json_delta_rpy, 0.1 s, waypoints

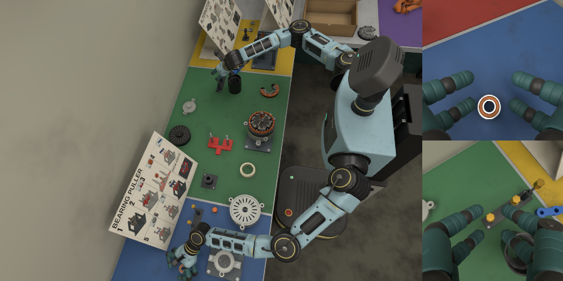R 623 -353 145, 46 -34 -82, -58 -81 1, 21, tips 19 -19 130, 19 18 130, -19 18 130, -19 -19 130. L 613 592 46, 40 65 -64, 85 -53 0, 38, tips 19 27 111, 19 -27 112, -19 -27 112, -19 27 112. Base. Camera 333 563 1198, 21 -43 -88, -97 -22 -12

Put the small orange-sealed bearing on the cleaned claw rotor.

{"right": {"position": {"x": 22.3, "y": -12.6, "z": 0.6}, "rotation": {"roll": -1.6, "pitch": -2.7, "yaw": 3.1}, "grip": 0.23, "thumb": {"thumb_x": 0.0, "thumb_y": -2.5, "thumb_z": 0.8}, "index": {"index_x": 0.0, "index_y": 2.8, "index_z": 0.8}, "middle": {"middle_x": 0.0, "middle_y": 2.8, "middle_z": 0.9}, "ring": {"ring_x": 0.0, "ring_y": -1.9, "ring_z": 0.8}}, "left": {"position": {"x": 0.5, "y": 0.1, "z": -0.6}, "rotation": {"roll": 0.0, "pitch": 0.1, "yaw": -0.6}, "thumb": {"thumb_x": 0.0, "thumb_y": 0.4, "thumb_z": 0.0}, "index": {"index_x": 0.0, "index_y": 0.1, "index_z": -0.1}, "middle": {"middle_x": 0.0, "middle_y": -0.3, "middle_z": -0.2}, "ring": {"ring_x": 0.0, "ring_y": 0.3, "ring_z": -0.3}}, "base": {"forward": 0.6, "left": -0.2, "turn_left": 0.0}}
